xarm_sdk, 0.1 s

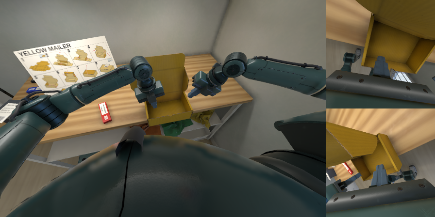R 420 -222 925, 29 40 -87, -27 -84 -47, 0. L 425 -46 890, 2 -16 -99, 7 -98 16, 0. Base. Head -13 54. Camera 101 -16 1302, 58 -13 -81, -22 -98 0
right.set_servo_cartesian([420.2, -221.7, 925.1, -151.5, -7.9, -22.4])
right.set_gripper_position(0)
left.set_servo_cartesian([425.0, -46.5, 889.5, 171.0, -0.4, 4.4])
left.set_gripper_position(0)
base.move(0.0, 0.0, 0.0)
head.move(-12.6, 53.7)

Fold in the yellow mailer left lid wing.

right.set_servo_cartesian([407.6, -207.7, 915.3, -159.6, -7.3, -16.3])
right.set_gripper_position(1)
left.set_servo_cartesian([427.1, -8.4, 895.6, 163.8, 1.0, 9.9])
left.set_gripper_position(1)
base.move(0.1, -0.1, 0.0)
